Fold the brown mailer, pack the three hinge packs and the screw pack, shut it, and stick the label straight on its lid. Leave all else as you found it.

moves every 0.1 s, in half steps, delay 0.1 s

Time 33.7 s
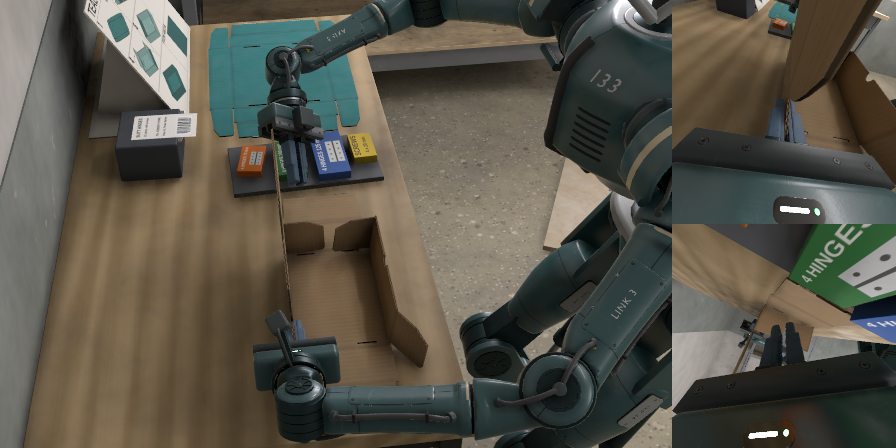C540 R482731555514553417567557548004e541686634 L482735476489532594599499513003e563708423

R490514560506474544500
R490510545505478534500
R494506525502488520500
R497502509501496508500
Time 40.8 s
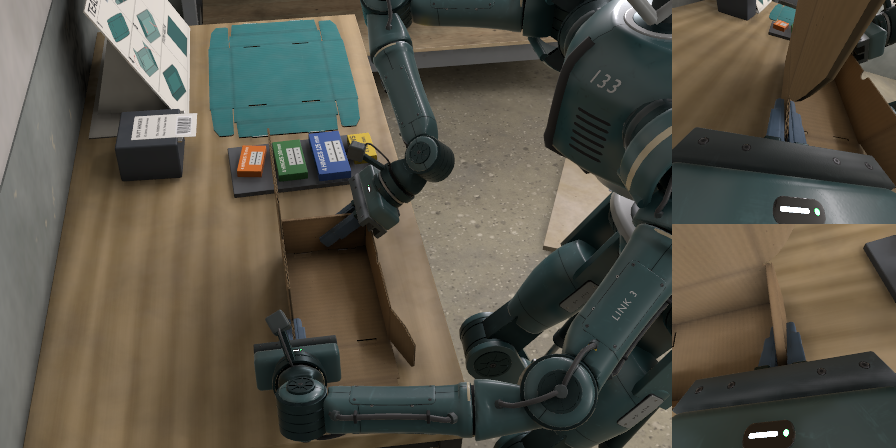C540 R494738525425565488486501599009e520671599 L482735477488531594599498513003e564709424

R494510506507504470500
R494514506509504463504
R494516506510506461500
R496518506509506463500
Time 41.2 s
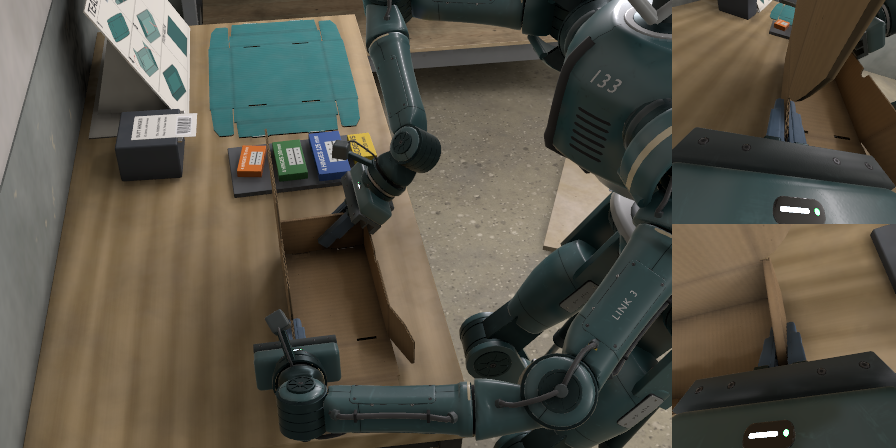C540 R494738525436576489485501599010e520668601 L482735476487532594599498514003e564709423

R497522505506506475504
R496528506506506487500
R496532506
R496536506505504496500
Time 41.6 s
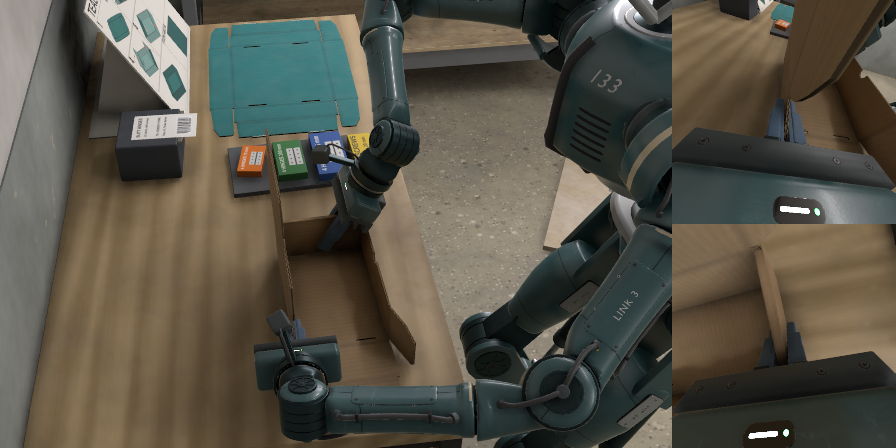C540 R494741525449586491485502599010e521668601 L482735476486532594599499515003e564709423

R496538506
R496542508
R496546508
R496548508
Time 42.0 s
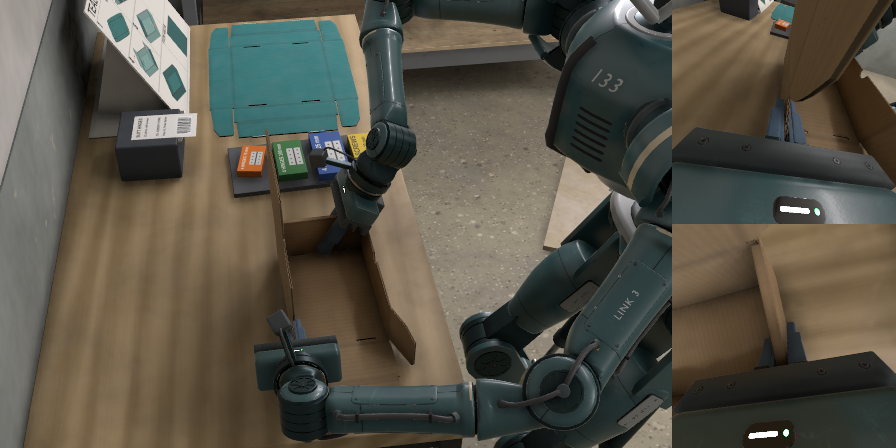C540 R494742525451587491485502599010e520668601 L482735476486532594599499515003e564709423

hold
hold
hold
R496542506504504501490 L500496494497500499510
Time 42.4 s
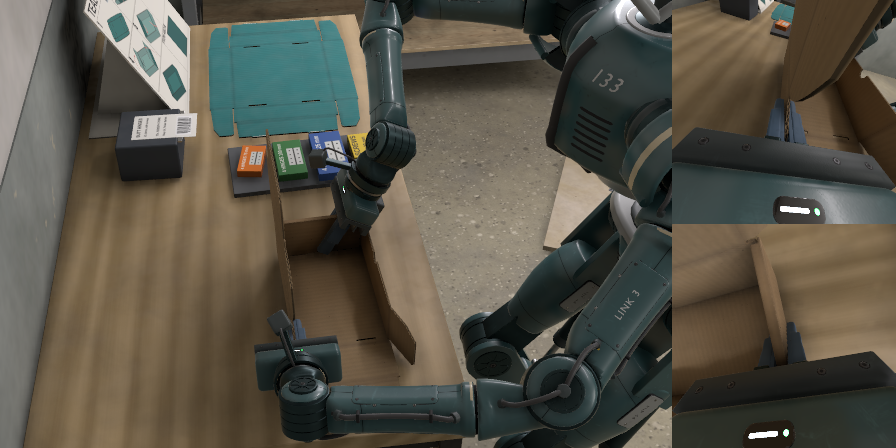C540 R494742525451587491485502599010e520669601 L482735476486532594599499515003e564709423

R496536506504502501500 L501490485494496500511
R497530503505500503500 L505490452489496499500
R499522503504496501500 L509496424485496499500e518470460
R498516501 L513500405482498497500
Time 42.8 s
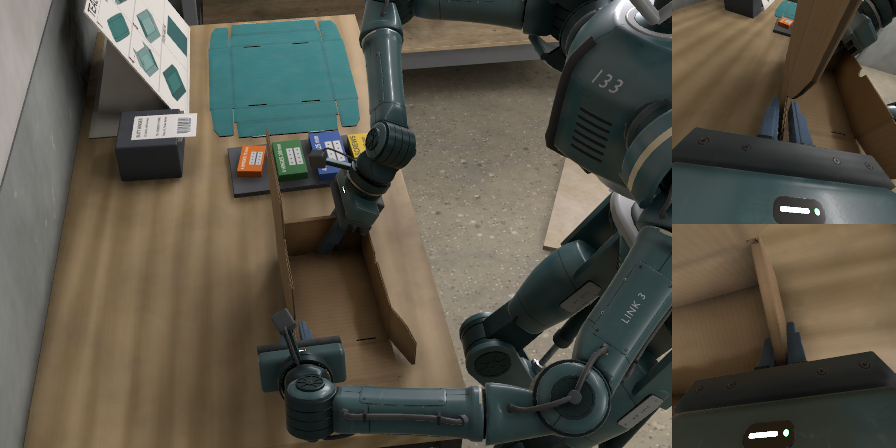C540 R494742525451587491484502599010e520668601 L483733472484536592598500517014e567708420

R498512501504494501500 L510502408484500497500
L482506445489500497500
R498512501 L456506489493500498506
R498512501503498501500 L471506528
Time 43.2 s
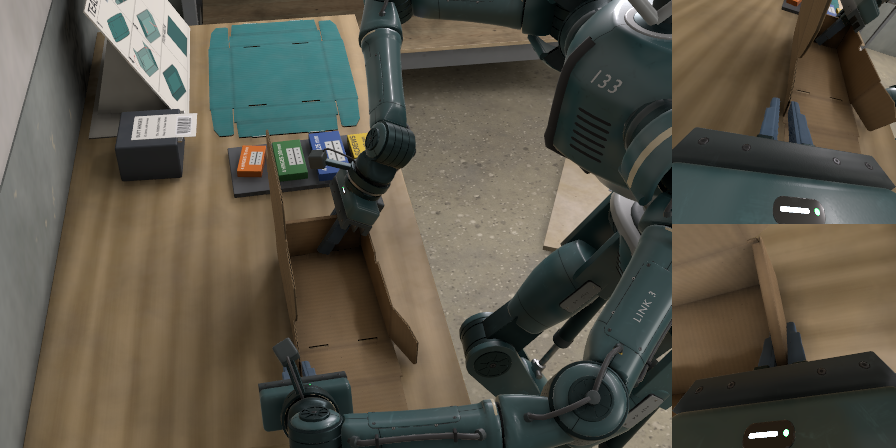C540 R494742525452587491482501598009e521668601 L483734454483546587598501519014e567702415

L505504547500500500516
L530502545504500501500
L533500537509500501521
L523502543513500502500
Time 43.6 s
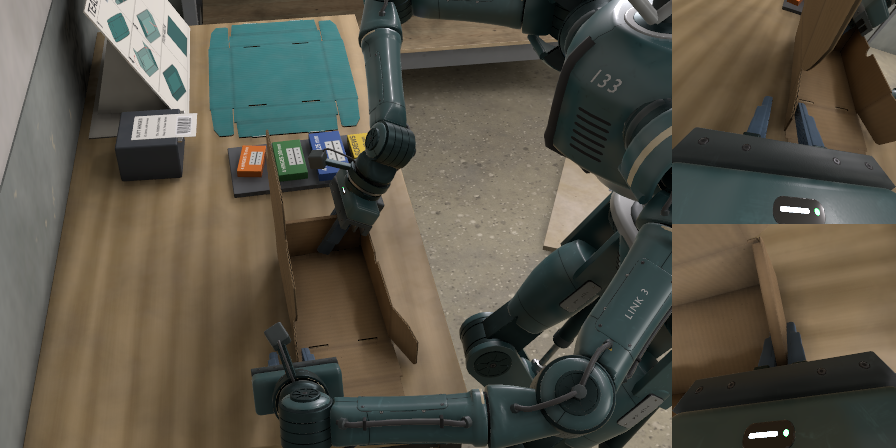C540 R494742525452587491482501598009e520668601 L483734462484546587598500518035e567703416

L509502558516500503500
L494500565518500503492
L485502562516500503477e484518528
L482502540511500501500e484508522
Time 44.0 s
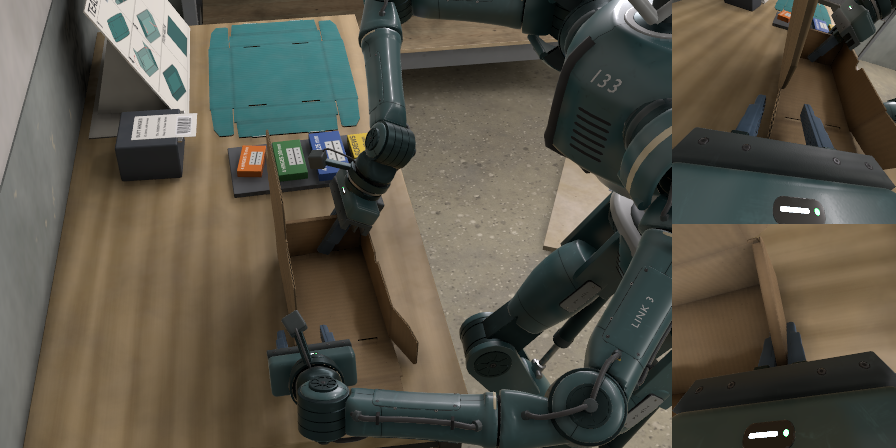C540 R494742525452587490482501598009e520668601 L485734473483536592598500518049e570709418

L487502517504500501471
L493502511
L494504508502502499477
L497504509502502499500
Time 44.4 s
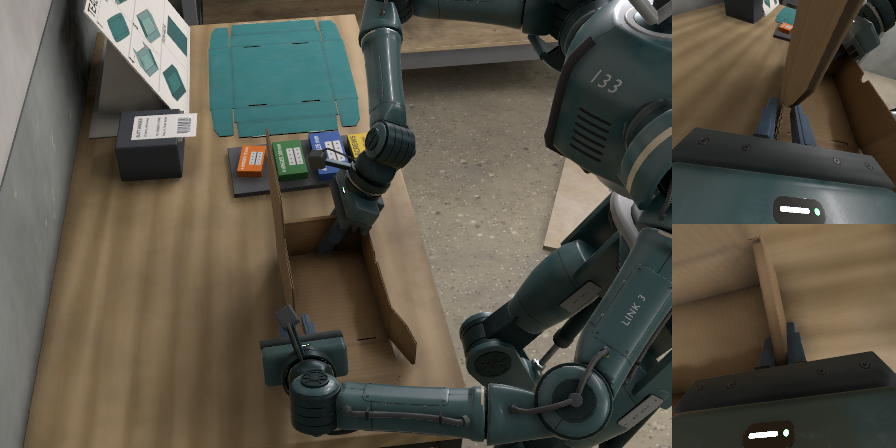C540 R494742525452587491483501598009e520668601 L483734477482532593598501519017e567709421

L499504511
hold
L499504511
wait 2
L501504510500500500510
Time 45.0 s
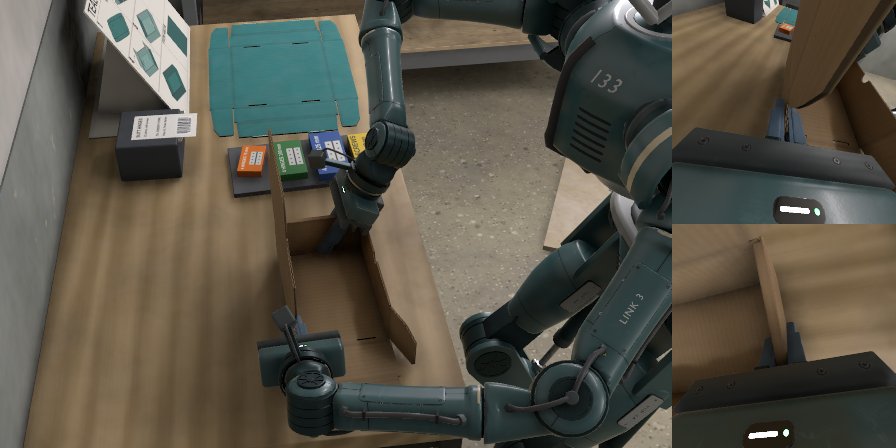C540 R494742525452587491483501598009e521668601 L482734477482531593598500519003e566709421

L503504508500500500523
L506504504
R499512498 L507504496500500500521
L510504473495500497500
